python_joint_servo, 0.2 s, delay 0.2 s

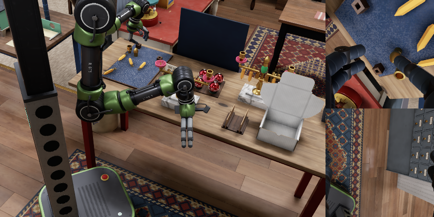R joints 21 -13 128 0 -103 100, 344 -412 260, -17 -61 -77, -51 -62 60, 126, tips 0 -75 146, 12 74 147, -12 74 147. L joints 29 14 83 -15 -110 -29, 509 476 155, 37 13 -92, -93 1 -37, 38, tips 0 28 146, 12 -27 146, -12 -27 146. Torso joints 773. Base. Camera -175 -1187 1221, 34 67 -66, 91 -42 5
right.servo_j([0.359, -0.219, 2.227, 0.005, -1.797, 1.739])
right.gripper.move(0.126)
right.move_thumb(0.000, -0.075, 0.146)
right.move_index(0.012, 0.074, 0.147)
right.move_middle(-0.012, 0.074, 0.147)
left.servo_j([0.500, 0.236, 1.457, -0.262, -1.917, -0.501])
left.gripper.move(0.038)
left.move_thumb(0.000, 0.028, 0.146)
left.move_index(0.012, -0.027, 0.146)
left.move_middle(-0.012, -0.027, 0.146)
torso.move(0.773)
base.move(0.000, 0.000, 0.000)

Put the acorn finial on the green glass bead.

left.servo_j([0.636, 0.410, 1.064, -0.113, -1.842, -0.283])
left.move_index(0.012, -0.028, 0.146)
